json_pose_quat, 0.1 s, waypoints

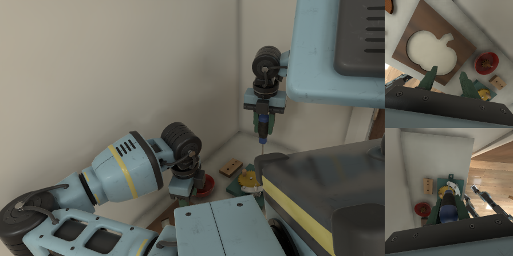R 558 14 196, 1 0 -100, -52 -86 0, 29. L 403 268 118, 9 0 -100, 90 -42 9, 54. Base. Camera -118 282 695, 83 -7 -56, -15 -98 -9
{"right": {"position": [0.558, 0.014, 0.196], "rotation": [0.000, 0.963, -0.268, 0.003], "gripper": 0.029}, "left": {"position": [0.403, 0.268, 0.118], "rotation": [0.026, 0.842, 0.538, 0.039], "gripper": 0.054}, "base": [0.000, 0.000, 0.000]}

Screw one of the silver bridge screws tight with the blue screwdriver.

{"right": {"position": [0.558, 0.013, 0.196], "rotation": [0.002, 1.000, -0.014, 0.007], "gripper": 0.000}, "left": {"position": [0.402, 0.268, 0.117], "rotation": [0.025, 0.840, 0.541, 0.039]}}
